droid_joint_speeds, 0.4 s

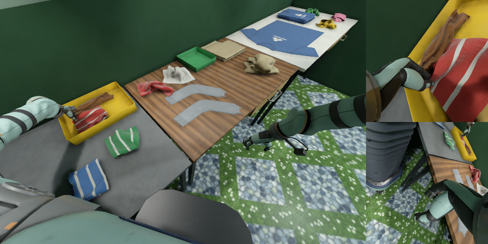R joints 111 52 -144 105 -23 20 88, 423 -209 853, 0 -24 -97, 2 97 -24, 53, tips 13 7 104, 18 72 106, 3 72 105. L joints 7 78 -18 65 76 -47 52, 393 704 821, -4 -5 -100, -69 -72 6, 0, tips 13 -34 104, 18 -40 105, 4 -39 104. Torso joints 265. Base. Head 14 49. Camera 120 21 1382, 56 16 -81, 25 -97 -2

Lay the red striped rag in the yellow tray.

[0.00, 0.00, 0.00, 0.00, 0.00, 0.00, 0.00, 0.34, 0.000, 0.000, 0.000, 0.000, 0.000, 0.000, 0.000, 0.000, 0.000, 0.18, -0.11, -0.01, -0.34, 0.22, -0.03, -0.46, 1.00, 0.000, 0.000, 0.000, 0.000, 0.000, 0.000, 0.000, 0.000, 0.000, 0.000, 0.000, 0.000, 0.000, 0.00, 0.00]
